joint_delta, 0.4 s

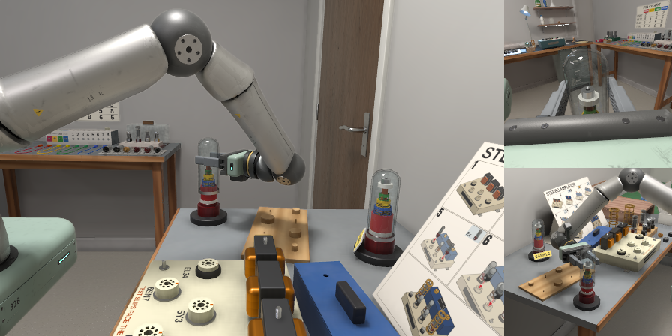R joints -14 58 20 83 53 102 42, 383 384 967, -87 50 0, 50 87 0, 54. Torso joints 482. Camera 458 -465 1125, 5 98 -21, 100 -4 2

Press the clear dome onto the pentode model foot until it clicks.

R497523496493491492486494
